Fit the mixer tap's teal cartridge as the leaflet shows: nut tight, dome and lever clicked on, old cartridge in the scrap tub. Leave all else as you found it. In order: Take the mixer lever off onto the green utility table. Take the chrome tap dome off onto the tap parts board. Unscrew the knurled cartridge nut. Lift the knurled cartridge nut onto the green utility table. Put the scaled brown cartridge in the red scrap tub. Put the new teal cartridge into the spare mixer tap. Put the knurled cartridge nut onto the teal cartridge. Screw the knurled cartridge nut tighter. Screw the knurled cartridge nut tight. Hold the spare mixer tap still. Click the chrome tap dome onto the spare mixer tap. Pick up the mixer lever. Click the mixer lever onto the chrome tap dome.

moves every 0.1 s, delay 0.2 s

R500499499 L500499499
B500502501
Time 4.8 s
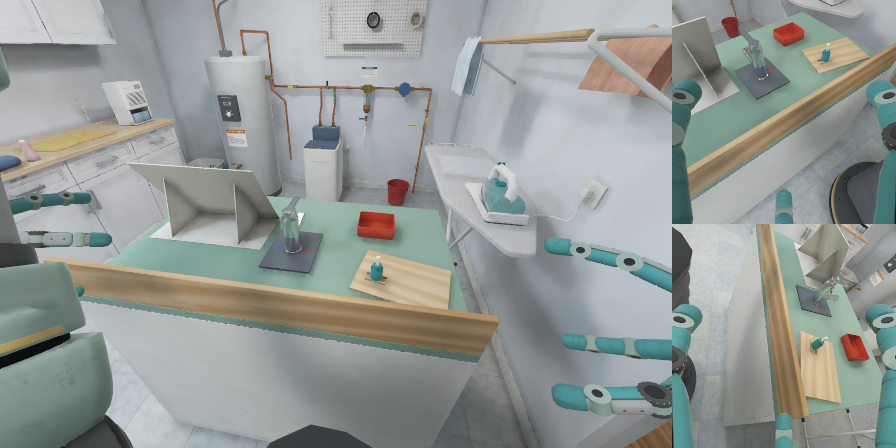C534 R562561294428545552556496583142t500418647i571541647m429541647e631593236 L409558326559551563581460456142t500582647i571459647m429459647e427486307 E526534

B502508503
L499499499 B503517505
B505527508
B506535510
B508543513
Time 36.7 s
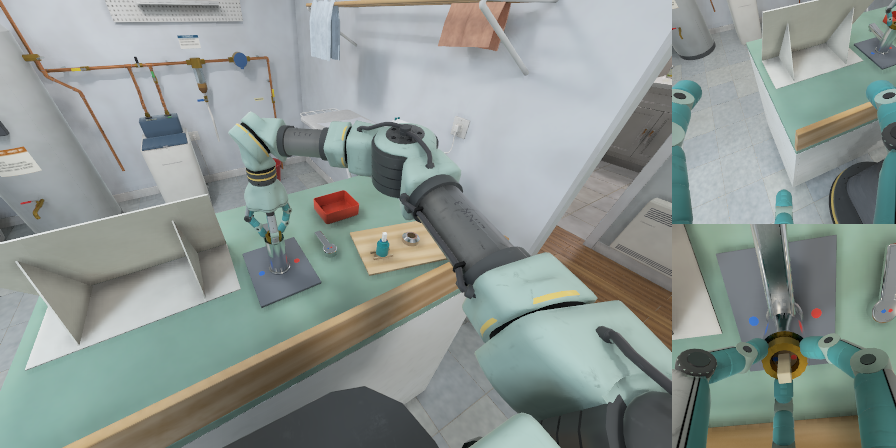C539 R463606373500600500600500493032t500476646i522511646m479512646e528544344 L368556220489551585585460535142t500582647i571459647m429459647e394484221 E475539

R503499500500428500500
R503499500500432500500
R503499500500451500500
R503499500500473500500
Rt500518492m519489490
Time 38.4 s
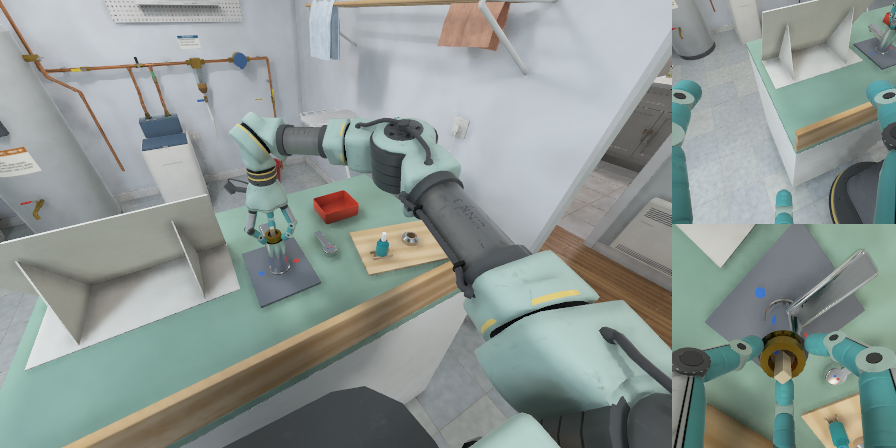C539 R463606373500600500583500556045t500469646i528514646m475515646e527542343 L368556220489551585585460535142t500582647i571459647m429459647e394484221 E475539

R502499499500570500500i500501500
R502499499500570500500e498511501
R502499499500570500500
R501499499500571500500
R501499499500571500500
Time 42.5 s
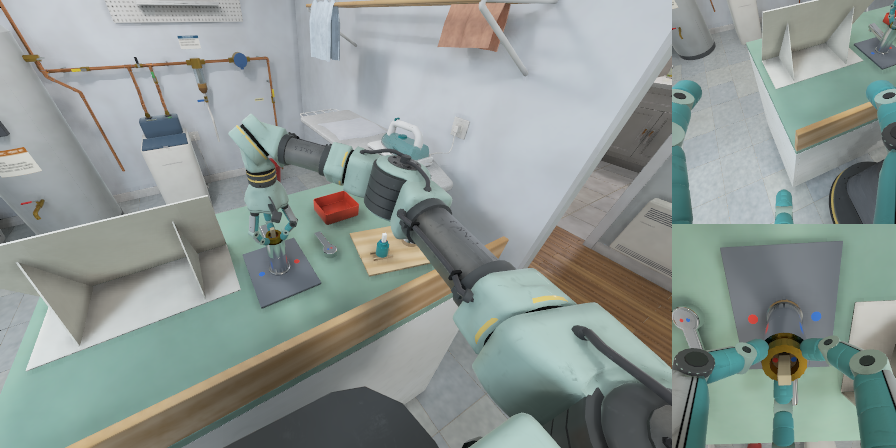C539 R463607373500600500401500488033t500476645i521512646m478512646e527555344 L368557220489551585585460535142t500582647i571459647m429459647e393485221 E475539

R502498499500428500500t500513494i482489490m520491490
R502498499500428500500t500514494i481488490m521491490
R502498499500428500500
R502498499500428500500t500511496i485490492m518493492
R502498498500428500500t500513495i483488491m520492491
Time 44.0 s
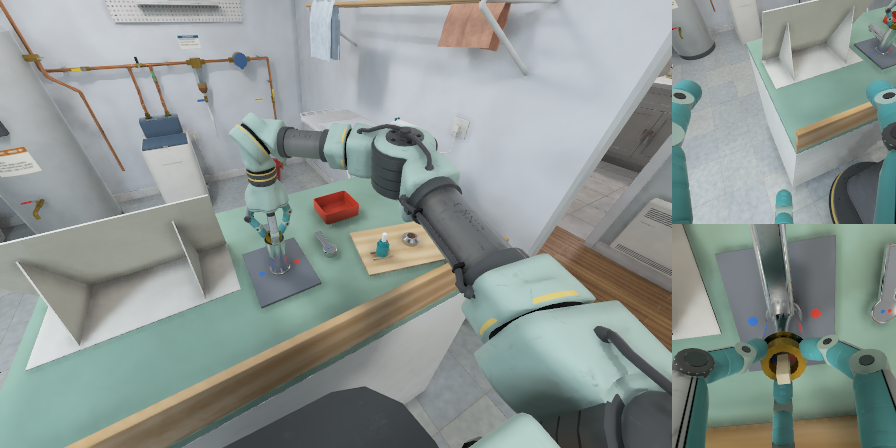C539 R463606373500600500600500493032t500476646i521511646m479511646e528544344 L368557220489551585585460535142t500582647i571459647m429459647e394485221 E475539

R502499499500428500500
R502499499500440500500
R502498499501462500500
hold
hold
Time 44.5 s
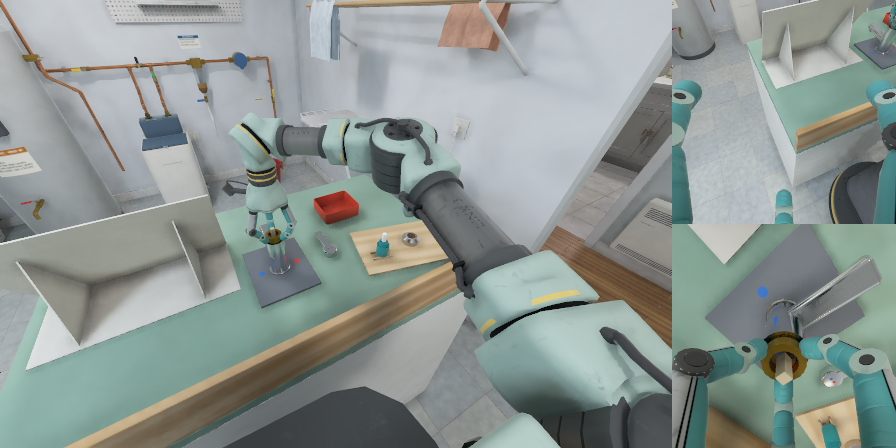C539 R463606373500600500560500580032t500476646i522511646m479512646e527542343 L368557220489551585585460535142t500582647i571459647m429459647e394485221 E475539

R502499499500499500500
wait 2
Rt500511495i485492493m515494493
R502498499500501500500t500504499i495497498m505498498
R502498499500506500500t500499500i501500500m499500500
R502498499500514500500t500498500i501501500m498501500
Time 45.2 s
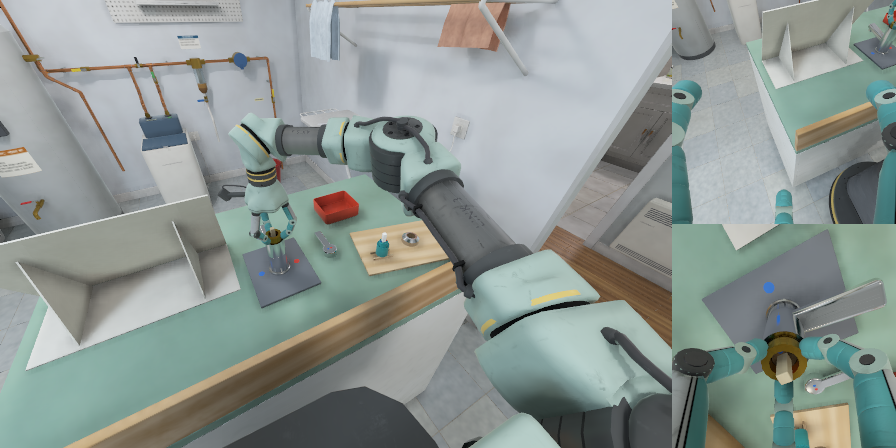C539 R463606373500600500547500588032t500476645i522511646m479512646e527541343 L368557220489551585585460535142t500582647i571459647m429459647e394485221 E475539

R502498499500532500500t500497500i502501500m497501500
R502498499500549500500t500496500i503502500m497502500
R501499499500562500500
R501499499500568500500i502502500m498501500e499510500
R501499499500570500500t500499500i501502500m498501500
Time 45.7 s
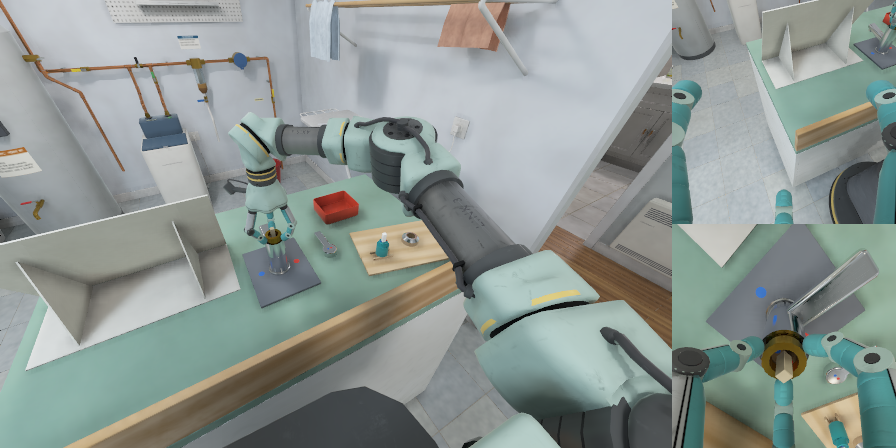C539 R463606373500600500577500564041t500471646i526513646m476514646e527541343 L368557220489551585585460535142t500582647i571459647m429459647e394485221 E475539

R502499499500570500500t500498500i501502500m498501500
R502499499500570500500
R502498499501570500500
R502499499501571500500m499501500
R501499499500571500500
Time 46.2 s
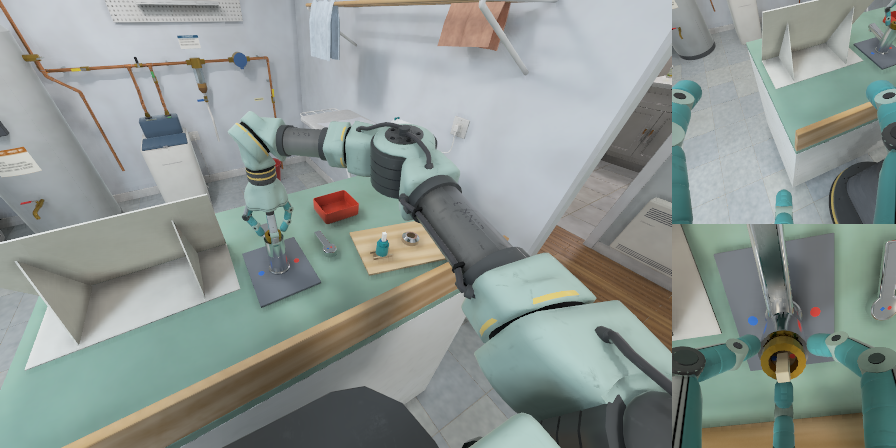C539 R463606373500600500593500462047t500468646i528515646m473515646e527544344 L368556220489551585585460535142t500582647i571459647m429459647e394484221 E475539

R501499499500570500500
R501499499500570500500
R501498499500570500500e497512500
R502499499500570500500
R502499499500570500500
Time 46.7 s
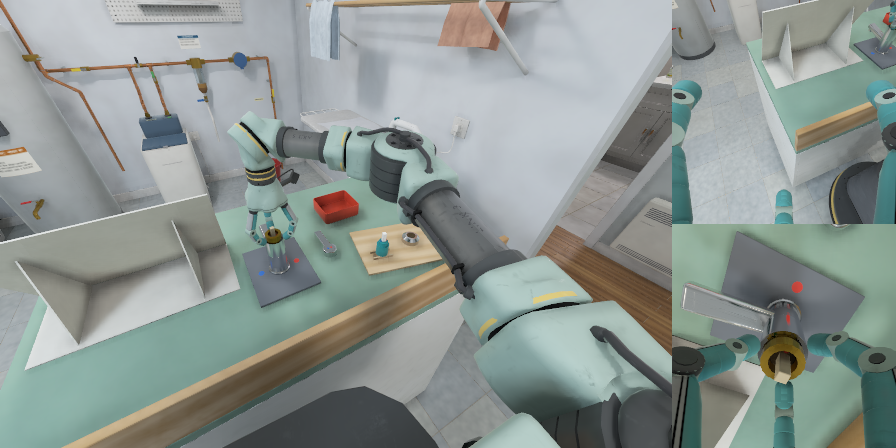C539 R463606373500600500519500402048t500468646i528515646m473516646e527547344 L368556220489551585585460535142t500582647i571459647m429459647e394484221 E475539

R502499500500570500500
R501499499500571500500
R501499499501571500500
R501499499501570500500
R502499499500570500500
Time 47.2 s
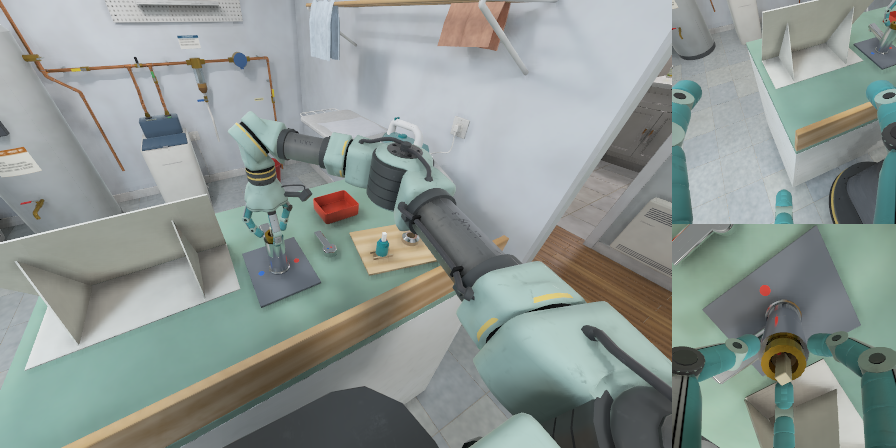C539 R463606373500600500435500424048t500468646i528515646m473516646e527551344 L368556220489551585585460535142t500582647i571459647m429459647e394484221 E475539

R502499499500570501500
R502498499500570501500
R502498500500570500500e495515499 Le500500502
R502499499500567500500
R501499499500548500500
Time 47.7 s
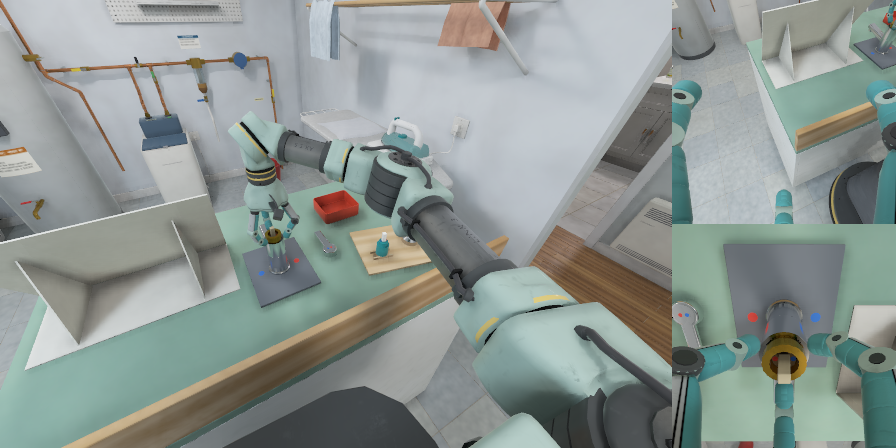C539 R463606373500600500401500513048t500468646i528515646m473516646e527555344 L368556220489551585585460535142t500582647i571459647m429459647e394484221 E475539

R501499499500527500500
hold
hold
hold
hold
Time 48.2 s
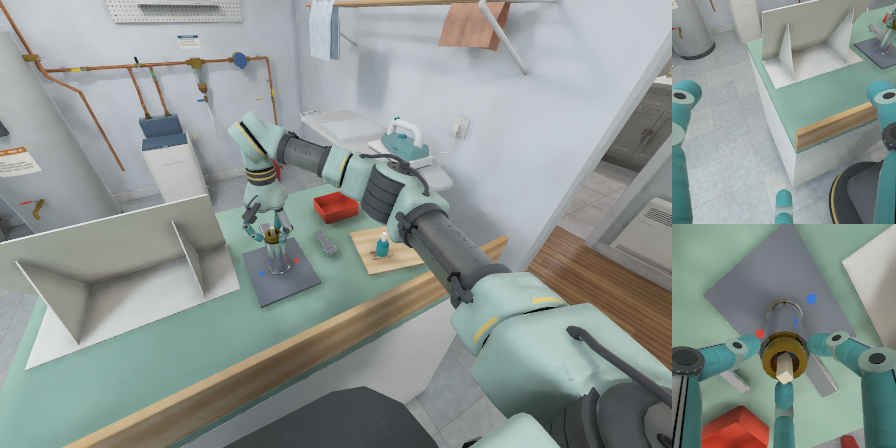C539 R463606373500600500421500562048t500468646i528515646m473516646e526559344 L368556220489551585585460535142t500582647i571459647m429459647e394484221 E475539

Rt500507500i493496500m506496500
Rt500510500i490495500m509494500
Rt500510500i490495500m509494500
Rt500499500i498499499m501500499
Rt500505497i490495495m509495495
Rt500512494i483490490m517491491
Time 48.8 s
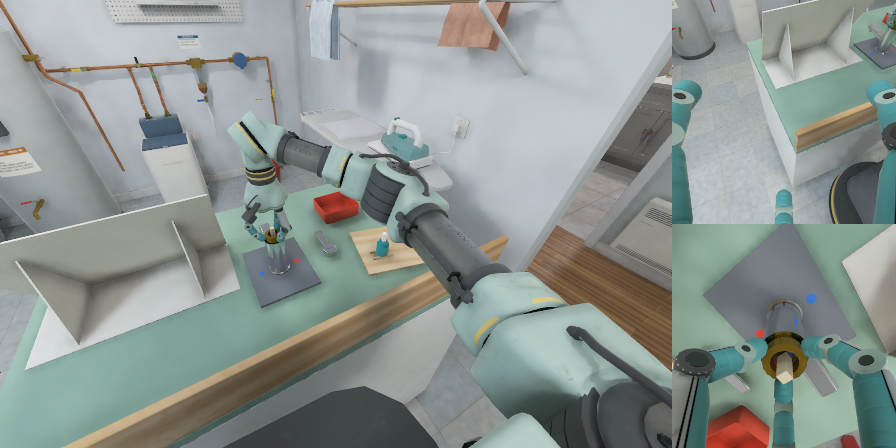C539 R463606373500600500421500562036t500475647i523513648m477513647e526559344 L368556220489551585585460535142t500582647i571459647m429459647e394484221 E475539

Rt500515493i479488488m520489489
Ri480489489
R502498499500488500500i480490490m519489490
R502498499500466500500
R502498499500446500500
R502498499500434500500
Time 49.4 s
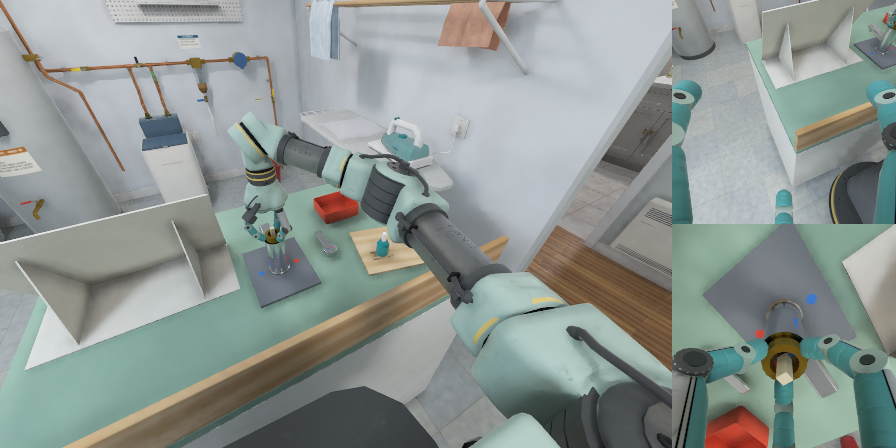C539 R463606373500600500418500557033t500476645i521512646m478512645e526558344 L368556220489551585585460535142t500582647i571459647m429459647e394484221 E475539

R502498499500430501500
R502498499500428501500i482487490m520491491
R502498499500428500500
R502498499500428500500
R501498499500428500500
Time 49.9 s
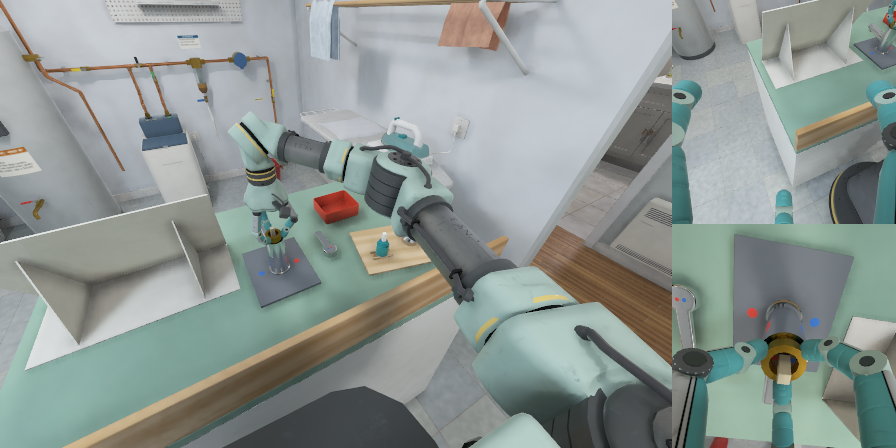C539 R463606373500600500405500468033t500476645i520513646m477511645e527553344 L368556220489551585585460535142t500582647i571459647m429459647e394484221 E475539

R501498499500428500500i483487490m521492490
R502498499500428500500
R502499499500428500500
R502499499500428500500
R502499499500428500500
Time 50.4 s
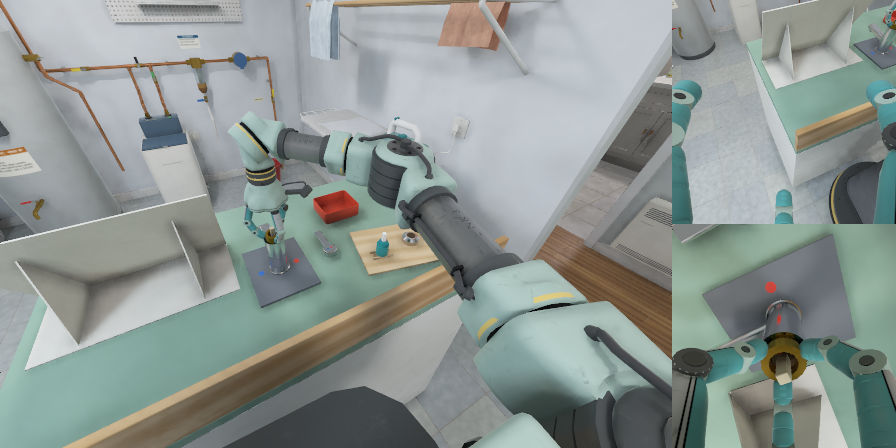C539 R463606373500600500478500403033t500476645i521512646m478512645e527548344 L368556220489551585585460535142t500582647i571459647m429459647e394484221 E475539

R502499498500428500500e497496499
R502499498500428500500
R502499499500428500500
R502499499500428500500
R502499499500428500500
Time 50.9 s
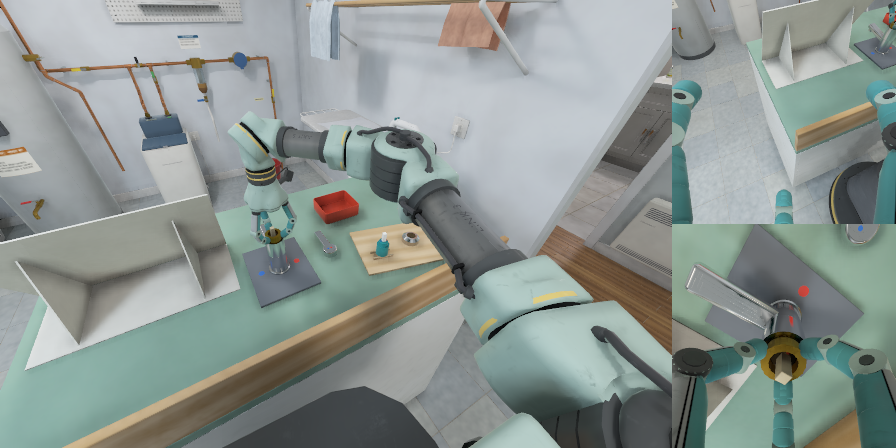C539 R463606373500600500564500423033t500475645i521511646m478512645e527546344 L368556220489551585585460535142t500582647i571459647m429459647e394484221 E475539

R502499498500428500500
R502499498500428500500
R502499499500428500500
R502499499500428500500
R502499499500428500500i481489490m518491491
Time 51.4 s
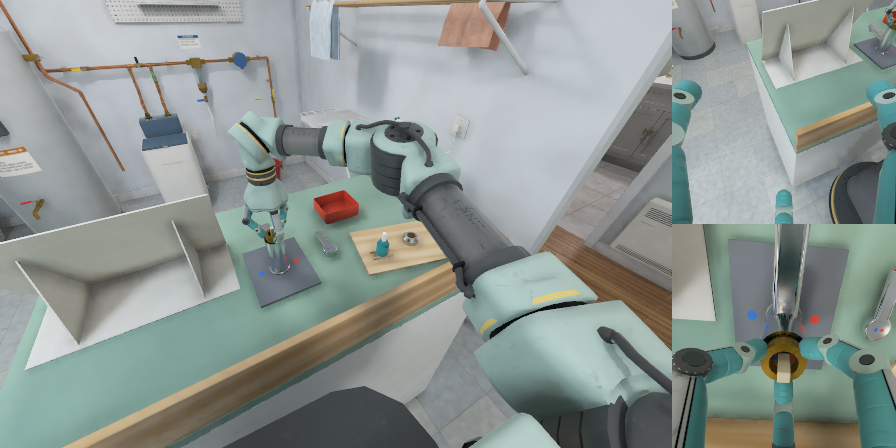C539 R463606373500600500599500514033t500475645i522511646m479512645e527543343 L368556220489551585585460535142t500582647i571459647m429459647e394484221 E475539

R502499499500440500500
R502499499500462500500
hold
hold
hold
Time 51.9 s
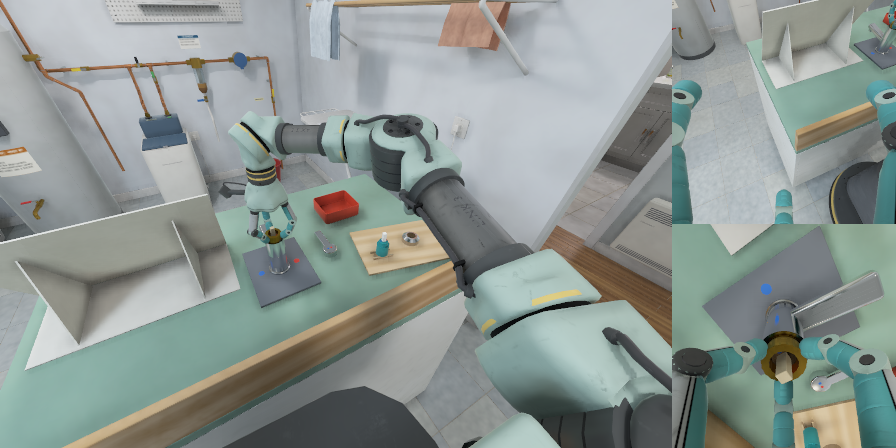C539 R463606373500600500549500587033t500476645i521511646m479512645e527540343 L368556220489551585585460535142t500582647i571459647m429459647e394484221 E475539

hold
Rt500511496i485491493m514493494
R502499499500501500500t500504499i495497498m505498498
R502499499500506500500t500499500i501500500m499500500
R502499499500514500500t500498500i502501500m498501500
R502499499500532500500t500497500i502501500m498502500
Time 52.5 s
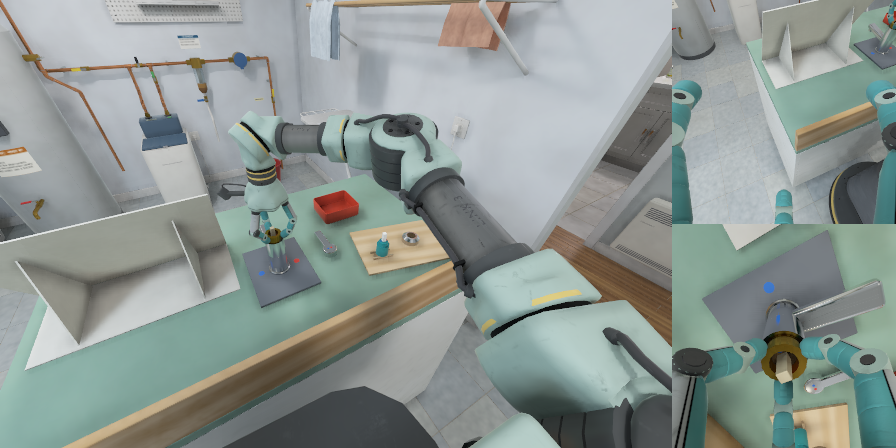C539 R463606373500600500548500588035t500475646i523512646m478512645e527540343 L368556220489551585585460535142t500582647i571459647m429459647e394484221 E475539

R501499499500549500500t500497500m498501500e496509501
R501499499500562500500i501501500
R501499499500567500500i502502500m498501500
R502498499500569500500t500498500i502502500
R502499499500569500500t500498501i502502500m498502501
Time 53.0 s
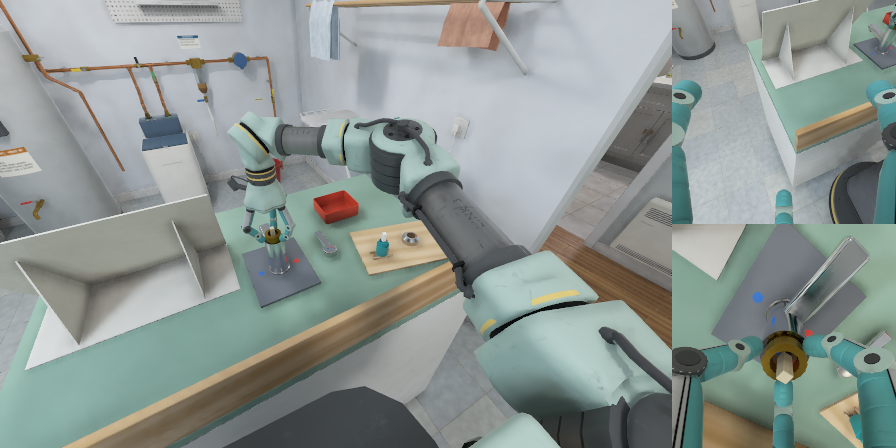C539 R463606373500600500591500541042t500471646i525513646m475514645e527543343 L368557220489551585585460535142t500582647i571459647m429459647e394484221 E475539

R502499499500569500500
R501499499500569500500t500499501i501501500m498501501
R501498500501569500500
R502499499500569500500
R502499499501569500500
